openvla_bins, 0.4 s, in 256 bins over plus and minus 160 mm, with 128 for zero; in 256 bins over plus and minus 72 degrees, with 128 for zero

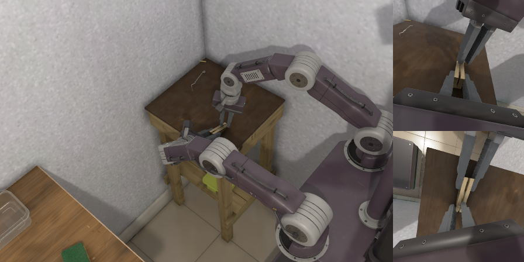R 110 -32 1647, -4 58 81, -96 -25 12, 15. L 65 11 1634, 59 -23 78, 77 45 -45, 21. Camera 2053, -8 -63 -77

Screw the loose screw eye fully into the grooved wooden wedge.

128 128 128 133 82 64 34 128 128 128 128 128 128 3
